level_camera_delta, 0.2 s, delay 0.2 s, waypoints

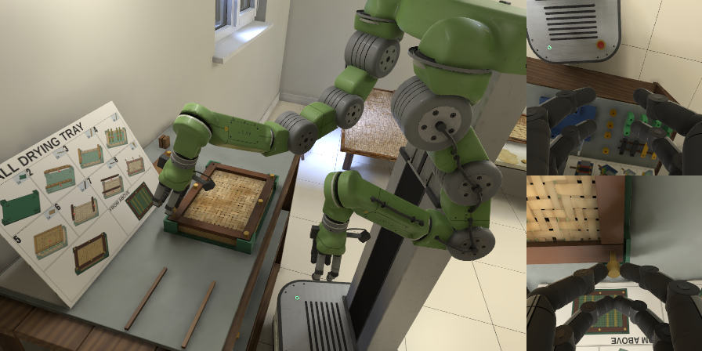R -189 573 681, -31 95 8, -25 0 -97, 10, tips 18 -13 146, 18 13 147, -18 5 146, -18 -7 146. L 216 675 594, 0 100 0, -7 0 -100, 35, tips 19 25 146, 18 -25 147, -18 -25 147, -18 25 147. Base. Camera 665, 5 56 83, 100 -10 0

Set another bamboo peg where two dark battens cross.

R500501501499499499501t500499500i500501500m500501500r500499500 L500500501500500500501t500499500i500501500m500500500r500500500 B499500500
